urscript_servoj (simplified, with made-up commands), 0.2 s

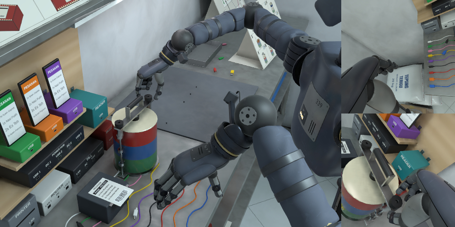R joints 97 79 -101 113 71 -47 37, 535 -345 225, 7 11 -99, 99 11 8, 23, tips 15 20 124, 15 74 126, 6 43 74, -10 40 65, -21 39 60. L joints 76 61 -42 123 71 -102 50, 475 270 375, 0 0 -100, -100 0 0, 96, tips 15 12 123, 21 -106 124, 4 -106 125, -13 -107 122, -28 -104 102. Torso joints 784. Base. Camera 575 861 973, -8 -82 -56, -100 8 2
right: servoj([1.6884, 1.3873, -1.7551, 1.9705, 1.2440, -0.8190, 0.6422])
right: rq_move(193)
right: set_thumb([0.015, 0.020, 0.124])
right: set_index([0.015, 0.074, 0.126])
right: set_middle([0.006, 0.043, 0.074])
right: set_ring([-0.010, 0.040, 0.065])
right: set_little([-0.021, 0.039, 0.060])
left: servoj([1.3178, 1.0639, -0.7315, 2.1531, 1.2445, -1.7875, 0.8787])
left: rq_move(0)
left: set_thumb([0.015, 0.012, 0.123])
left: set_index([0.021, -0.106, 0.124])
left: set_middle([0.004, -0.106, 0.125])
left: set_ring([-0.013, -0.107, 0.122])
left: set_little([-0.028, -0.104, 0.102])
set_torso([0.784])
set_base([0.000, 0.000, 0.0000])

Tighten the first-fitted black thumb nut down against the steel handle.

right: rq_move(210)
right: set_thumb([0.016, 0.025, 0.124])
right: set_index([0.015, 0.069, 0.126])
right: set_middle([0.006, 0.044, 0.073])
right: set_ring([-0.010, 0.040, 0.066])
right: set_little([-0.021, 0.039, 0.059])
